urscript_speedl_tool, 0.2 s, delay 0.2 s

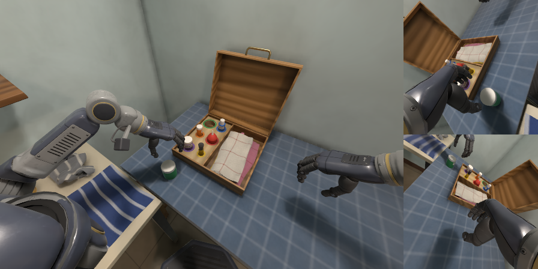R 302 370 169, 0 100 0, -69 0 72, 41, tips 15 19 124, 21 75 125, 4 75 125, -13 75 122, -27 78 109. L -118 402 307, 1 100 0, -94 1 -34, 70, tips 15 -5 125, 21 -90 125, 4 -89 125, -13 -90 122, -27 -89 109. Base. Head 11 46. Camera 533, 0 72 70, 100 0 0

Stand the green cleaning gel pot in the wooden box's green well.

speedl(in_tool([0.000, 0.000, 0.000, 0.00, 0.00, 0.00]), a=5) # right
rq_move(145) # right
set_thumb([0.000, 0.000, 0.000]) # right
set_index([0.000, 0.000, 0.000]) # right
set_middle([0.000, 0.000, 0.000]) # right
set_ring([0.000, 0.000, 0.000]) # right
set_little([0.000, 0.000, 0.000]) # right
speedl(in_tool([0.007, 0.007, 0.072, -0.01, -0.01, 0.08]), a=5) # left
rq_move(61) # left
set_thumb([0.000, 0.000, 0.000]) # left
set_index([0.000, 0.000, 0.000]) # left
set_middle([0.000, 0.000, 0.000]) # left
set_ring([0.000, 0.000, 0.000]) # left
set_little([0.000, 0.000, 0.000]) # left
set_base([0.000, 0.000, 0.00])
set_head([0.00, 0.00])
